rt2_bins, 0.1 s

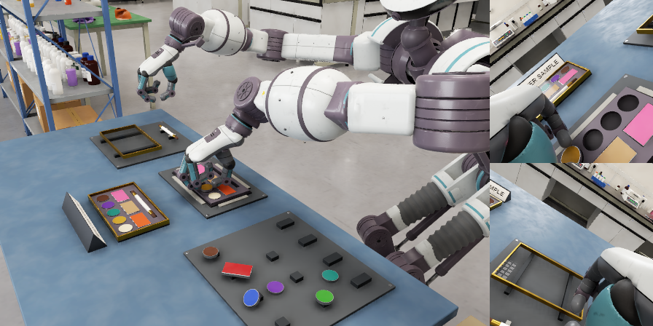R 871 -234 103, 1 1 -100, 95 32 2, 4, tips 24 41 133, 27 75 135, 8 54 93. L 764 180 13, 2 1 -100, -99 -15 -2, 11, tips 24 -36 133, 26 -79 136, 9 -56 78. Camera 834 1115 554, -15 -88 -45, -98 17 0

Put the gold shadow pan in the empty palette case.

0 128 128 128 128 128 128 246 128 128 128 128 128 128 128 128 128 128 128 127 128 128 128 255 128 128 128 128 128 128 128 128 128
